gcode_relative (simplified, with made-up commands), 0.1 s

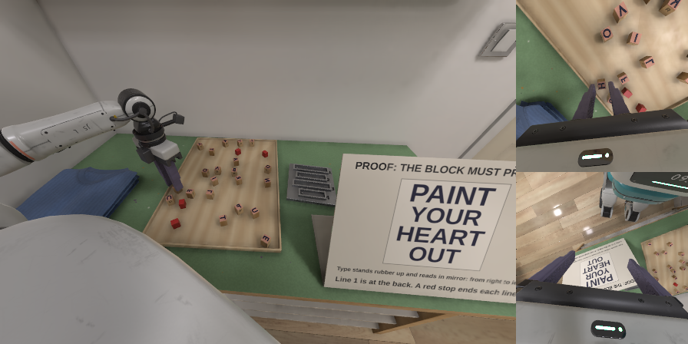R 343 -146 377, 0 0 -100, 0 100 0, 128. L 317 495 46, 0 0 -100, 5 -100 0, 31. Base. Head 34 43. Camera 139 46 463, 61 41 -68, 56 -83 0

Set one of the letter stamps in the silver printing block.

T2 G91 G1 X0.3 Y1.0 Z-3.9
